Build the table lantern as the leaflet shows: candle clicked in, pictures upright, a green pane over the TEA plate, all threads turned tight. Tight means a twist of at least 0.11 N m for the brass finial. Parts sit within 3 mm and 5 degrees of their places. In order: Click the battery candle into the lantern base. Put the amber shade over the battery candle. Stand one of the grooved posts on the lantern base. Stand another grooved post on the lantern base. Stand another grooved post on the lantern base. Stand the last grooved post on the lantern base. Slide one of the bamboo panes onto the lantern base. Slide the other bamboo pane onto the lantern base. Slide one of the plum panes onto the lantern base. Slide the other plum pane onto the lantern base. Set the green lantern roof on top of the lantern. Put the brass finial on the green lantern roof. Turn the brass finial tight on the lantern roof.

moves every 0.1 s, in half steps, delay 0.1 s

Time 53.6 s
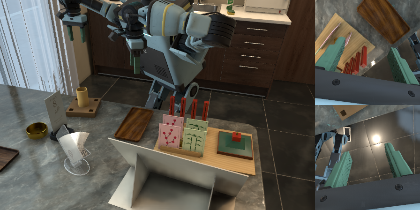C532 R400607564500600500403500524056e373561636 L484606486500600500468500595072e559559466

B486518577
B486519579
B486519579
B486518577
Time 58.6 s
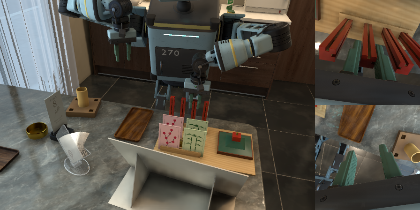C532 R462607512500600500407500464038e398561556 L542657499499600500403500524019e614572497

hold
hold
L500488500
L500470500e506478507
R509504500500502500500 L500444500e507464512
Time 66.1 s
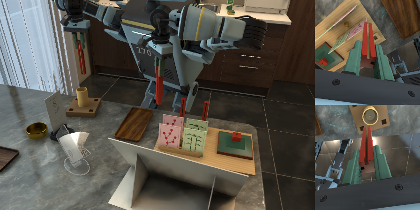C532 R401607550500600500401500516020e369559620 L491607479500600501460500592019e566562463

L502498501499500502500 B515481436
L502498501 B514483442
B512485451
B509488461
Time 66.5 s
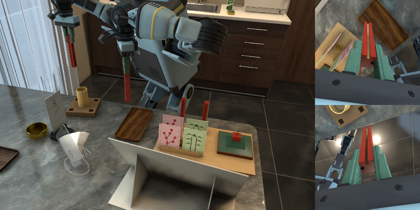C532 R386607569500600500406500533020e367559644 L462607483500600500477500597019e533562454

B507492472
B504496484
hold
hold
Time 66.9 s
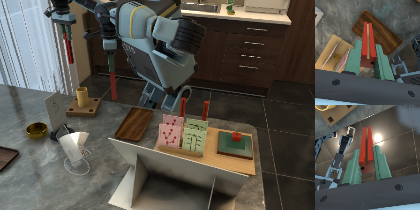C532 R382607576500600500408500539020e367559651 L453607486500600500483500599019e523562452

hold
hold
hold
R504518495499496502500
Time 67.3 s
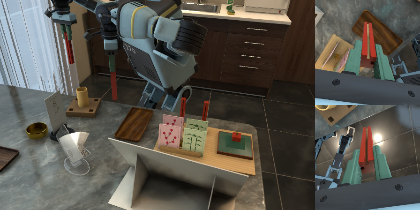C532 R382607575500600500408500538020e367559651 L453607486500600500483500599019e523562452

R512538488496490505500
R520560481492484507500
R525580474490478511500
R528596469490474513500e486518465
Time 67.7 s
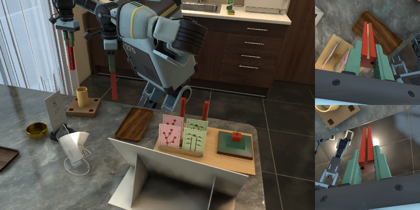C532 R385617572496600496405497530020e366562649 L454607486500600500483500599019e523562452

R531602468490474513500
R530596470491476514500
R528584473492478512500
R520564481493482510500
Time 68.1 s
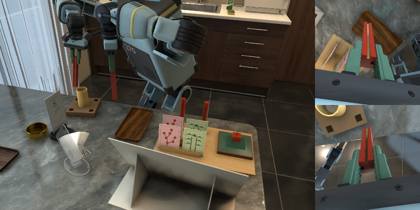C532 R392640565486598487401487510020e361569637 L453607486500600500483500599019e523562452

R513542486495488506500
R505520494498494504500
R503506499
hold
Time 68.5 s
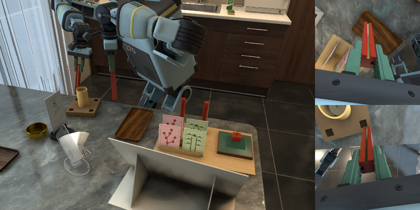C532 R394646563484597485401484505020e360572633 L453607486500600500483500599019e523562452

hold
R500504487
R499512473
R500516471
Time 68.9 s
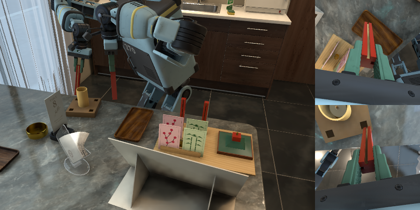C532 R394647561484597485401484505020e360572631 L453607486500600500483500599019e523562452

R501518479e499502475
R501514489497502501500
R501510498
R501508503
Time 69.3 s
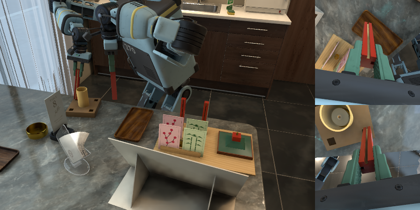C532 R394650557483597484402484506020e359573626 L453607486500600500483500599019e523562452

R501506503
R508504506
R513502510501500498500
R506502505504498495500
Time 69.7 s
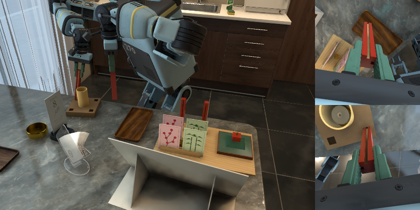C532 R395652558483597484401484506020e359574626 L453607486500600500483500599019e523562452

R495502496509498491500
R488504488514500485500
R484506483516500481500
R482508482516500481500
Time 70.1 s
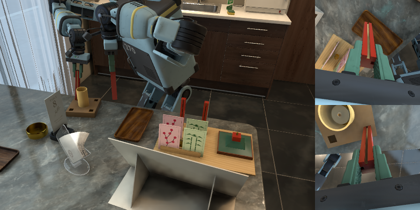C532 R392652556492599492400492504020e359575624 L453607486500600500483500599019e523562452

R482512482514500485500
R488514488509500491500
R492514494504500495500
R495512496
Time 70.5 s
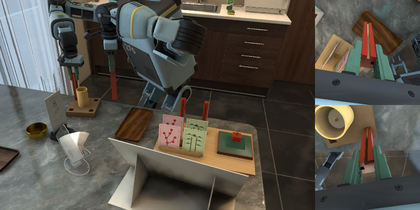C532 R390654554500600499400500504020e359577622 L453607486500600500483500599019e523562452

R498508499
R498504499
hold
hold
R498504499499500502518
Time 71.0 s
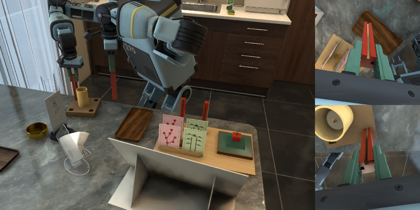C532 R390656553500600500400500504020e359578621 L454607486500600500483500599019e523562452

hold
hold
hold
R502488501e502490501 L495506506
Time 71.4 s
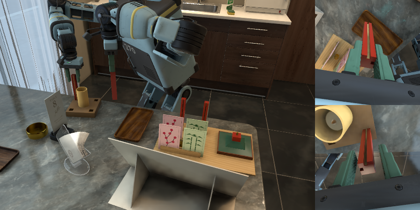C532 R389656553500600500400500504038e359578621 L453607486500600500483500599019e523562452

R500470500e503476508 L484520519503504504500
R499446502500502500500 L471538537505506504500
R496426505 L457556553506508507500
R492414521501510498500 L449572566507512508500
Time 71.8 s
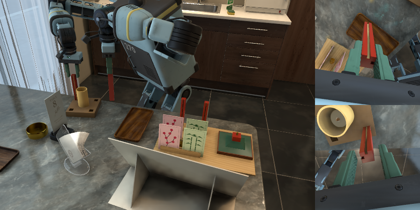C532 R389645554500600499400500505038e360572623 L448615493497600503487497599019e516562452

R485404541500520500500 L441574574508512511500
R479400559500526500500e516458578 L438578579508512511500
R475400561501528498500e520462580 L438580579508514511500e415524511
R478406560503528499500e520472574 L441576574507512512500
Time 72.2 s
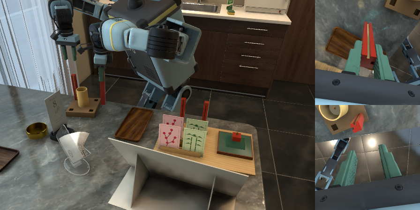C532 R385624565500600499403500522038e363564640 L435632510491599510497490599019e497568453

R480412552502526501500e521474563 L444568566507510512500
R484432543503520499500 L456560556506510510500
R488450530501514498500 L467542542506508507500
R491472518500508500500 L480524524
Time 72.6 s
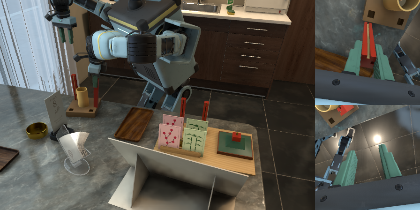C532 R382608575501600499407501537038e367560651 L425645522485598515505485599019e483574457

R497488507502504501500 L492510507
hold
hold
L500498500
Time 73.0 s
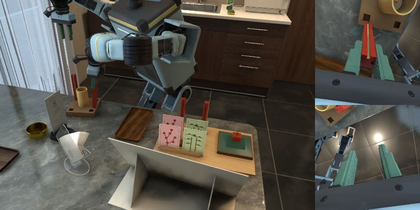C532 R381607575500600500408500539038e367560651 L424646523485598516505485599019e482575457

hold
hold
hold
hold
L487506500501500503500
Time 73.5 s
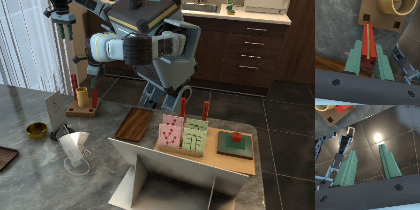C532 R381607576500600500408500539038e367560651 L424646523485598516505485599019e482575457

L475512501501502503500
L473518501
L479518501
L488514501
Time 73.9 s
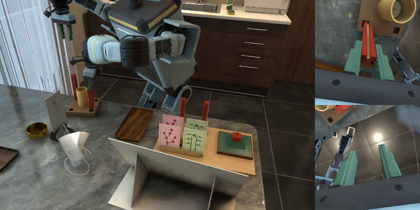C532 R381607576500600500408500539038e367560651 L419649524484597516506485599019e478578459

L496510500
L500508500502500501500
L503508499
L509504491
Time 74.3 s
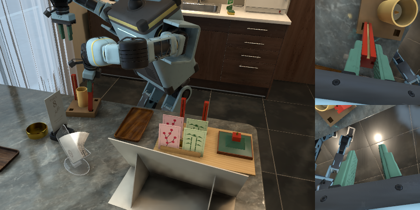C532 R381607576500600500408500539038e367560651 L419651524484597517506484598019e478579458

L511502485
L505500494495500496500
L496502505491500491500
L487504514483500485500
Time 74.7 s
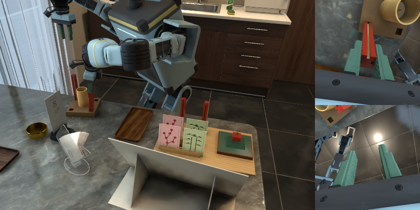C532 R381607575500600500408500539038e367560651 L419651523486598515506485599019e478579459

L482506518479500483500e432478550
L482508520481500484500e436480551
L483512516484500488500
L488514512490500493500
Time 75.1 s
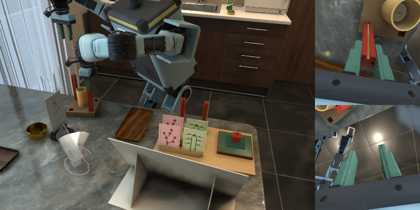C532 R381607576500600500408500539038e367560651 L416653527497600502505498600019e465576469

L490514506495500496500
L495512502
L497508501
L499504502500500504500
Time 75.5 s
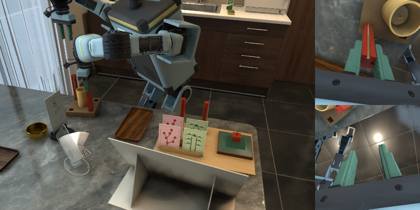C532 R381607575500600500408500539038e367560651 L415656528500600500505500600019e462577471

hold
hold
hold
L498502499500500500518
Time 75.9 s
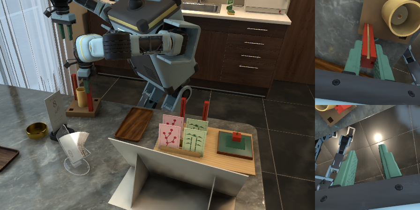C532 R381607576500600500408500539038e367560651 L415656528499600500505500600019e462577471

hold
hold
hold
L500490500
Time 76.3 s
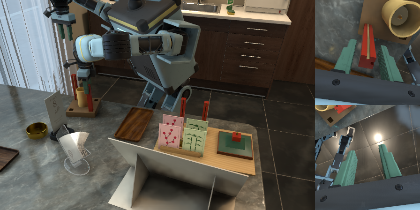C532 R381607576500600500408500539038e367560651 L414656528499600500505500600037e462577471

L500472500
L501450498
L505430494502498501500
Re500500500 L523422475500496500500e541454479
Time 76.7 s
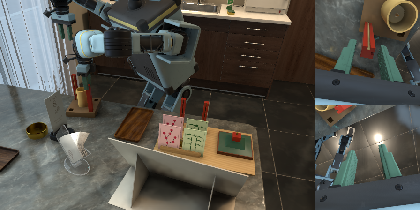C532 R381607576500600500408500539038e367560651 L415646527499600500504500600037e465572470

L548428450500492500500e565454465
L562436434500490500500e588464451
L567438428501490498500e596472452
L568438426501490498500e602476458
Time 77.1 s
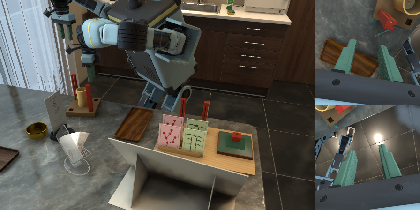C532 R381607575500600500408500539038e367560651 L427631514499600500498500600037e482564461

L566438427501488498500
L567438428501488498500
L568438426499490497500
L565442429499490497500
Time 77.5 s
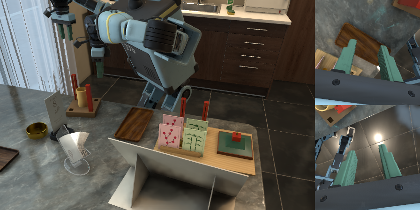C532 R381607576500600500408500539038e367560651 L441617498499600500490500599037e506562453

L560446435499490497500e588496493
L547456447498492499500
L533468463500494500500
L519482478
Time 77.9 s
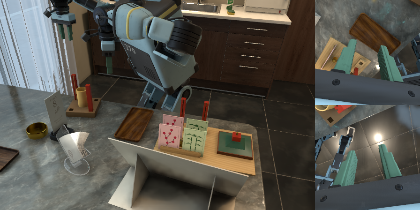C532 R381607576500600500408500539038e367560651 L452607487499600500484500599037e521562452

L507494490
hold
hold
hold
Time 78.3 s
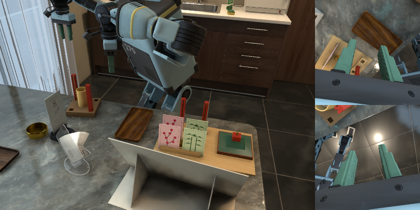C532 R381607576500600500408500539038e367560651 L453607486499600500483500599037e523562452

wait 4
B499501503
B497504510
L501500498 B494508521
B491512533
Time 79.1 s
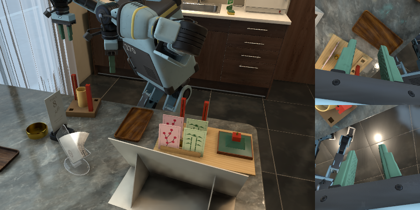C532 R382607573500600500407500537038e367560647 L456607485499600500481500598037e529562453

B488515544
B486518552
B484521560
B482523567
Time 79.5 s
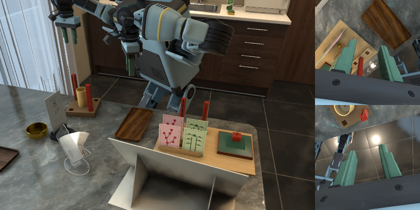C532 R395607556500600500403500524038e369560625 L480607478499600500468500595037e559562458

B480525572
L502500501 B478526576
B478527578
B478526578
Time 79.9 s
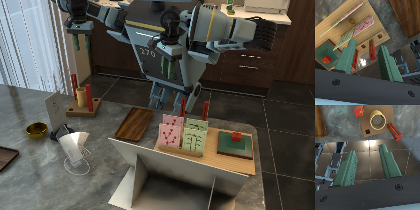C532 R415607535500600501400500504038e375560601 L514607476499600500450500587037e591562469

B478526577
B479525574
B481523568
B483521562
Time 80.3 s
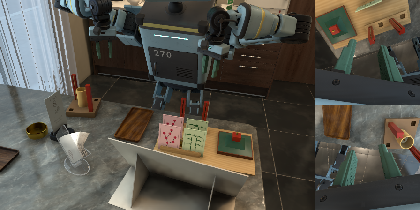C532 R448607515500600501402500478038e394560566 L559607483499600500429499571037e638562499

B486519554
B488516545
B490512536
B493509525
